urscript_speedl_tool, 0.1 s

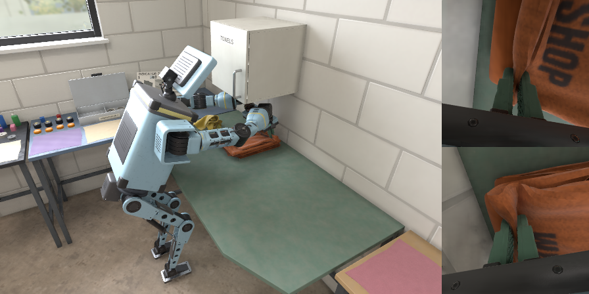R 311 884 1568, 29 95 15, -83 33 -45, 7. L 219 882 1738, 29 95 16, -83 33 -45, 7. Base. Camera 950, -1 52 85, 100 1 0

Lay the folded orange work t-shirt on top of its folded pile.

speedl(in_tool([0.002, -0.008, -0.008, 0.02, -0.01, 0.00]), a=5) # right
rq_move(185) # right
speedl(in_tool([0.001, -0.007, -0.006, 0.03, 0.01, -0.04]), a=5) # left
rq_move(184) # left
set_base([0.000, 0.000, 0.00])
